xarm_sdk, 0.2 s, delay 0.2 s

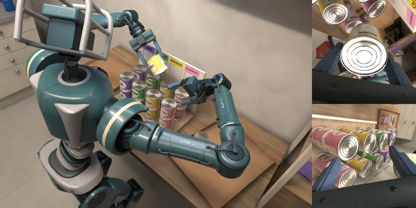R 379 -184 268, -13 74 -66, -32 60 74, 88. L 423 2 340, -1 -73 -68, 65 -52 55, 73. Base. Camera -258 -561 914, 57 44 -70, 66 -75 7
right.set_servo_cartesian([378.6, -183.6, 268.2, 131.6, 9.3, -162.2])
right.set_gripper_position(677)
left.set_servo_cartesian([423.2, 2.3, 340.4, 141.1, 28.7, 29.9])
left.set_gripper_position(568)
base.move(0.0, 0.0, 0.0)

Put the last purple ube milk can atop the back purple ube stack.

right.set_servo_cartesian([390.3, -273.8, 181.4, 162.6, -1.1, -145.3])
left.set_servo_cartesian([462.9, -26.5, 314.4, 166.0, 11.9, 38.7])
left.set_gripper_position(493)
base.move(-0.2, -0.2, 0.0)
